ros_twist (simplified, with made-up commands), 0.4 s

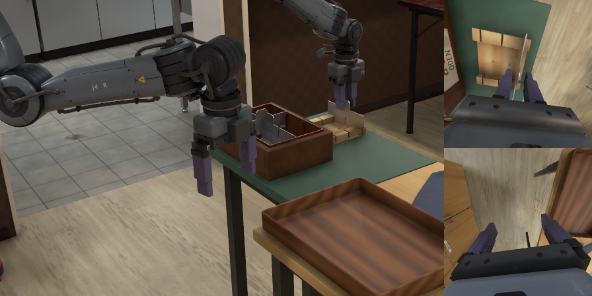R 464 3 261, 0 0 -100, 0 100 0, 94. L 135 792 77, 0 0 -100, 25 97 0, 28. Base. Camera 1261 -749 807, -67 62 -41, 70 71 -6

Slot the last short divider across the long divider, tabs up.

right_twist: {linear: {x: 0.000, y: 0.000, z: 0.000}, angular: {x: 0.00, y: 0.00, z: 0.00}}
right_gripper: {position: 0.094}
left_twist: {linear: {x: 0.000, y: 0.000, z: 0.000}, angular: {x: 0.00, y: 0.00, z: 0.00}}
left_gripper: {position: 0.000}
cmd_vel: {linear: {x: 0.000, y: 0.000}, angular: {z: 0.000}}
